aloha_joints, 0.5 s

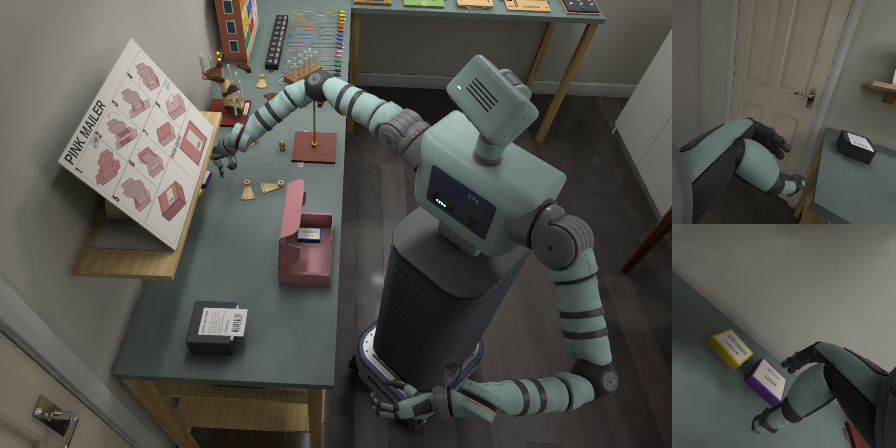R joints 0 93 -29 74 57 -34 86, 365 -750 907, 10 -13 -99, 57 -81 16, 70, tips 13 -2 105, 17 81 107, 4 81 105. L joints 23 51 -20 108 87 -39 54, 505 160 1006, 5 -86 -50, -100 -1 -9, 34, tips 13 -16 105, 17 -63 105, 3 -62 105. Torso joints 293. Base. Camera 853 348 2042, -44 -45 -78, -73 68 2
[0.393, 0.890, -0.355, 1.888, 1.525, -0.687, 0.940, 0.42, 0.013, -0.016, 0.105, 0.017, -0.063, 0.105, 0.003, -0.062, 0.105, -0.003, 1.620, -0.508, 1.293, 0.988, -0.600, 1.499, 0.87, 0.013, -0.002, 0.105, 0.017, 0.081, 0.107, 0.004, 0.081, 0.105, 0.293, 0.000, 0.000, 0.000]

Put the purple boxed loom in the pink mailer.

[0.393, 0.889, -0.355, 1.889, 1.525, -0.687, 0.939, 0.42, 0.013, -0.016, 0.105, 0.017, -0.063, 0.105, 0.003, -0.062, 0.105, 0.032, 1.596, -0.518, 1.252, 0.995, -0.598, 1.456, 0.88, 0.012, -0.003, 0.105, 0.018, 0.082, 0.106, 0.004, 0.082, 0.105, 0.293, 0.000, 0.000, 0.000]
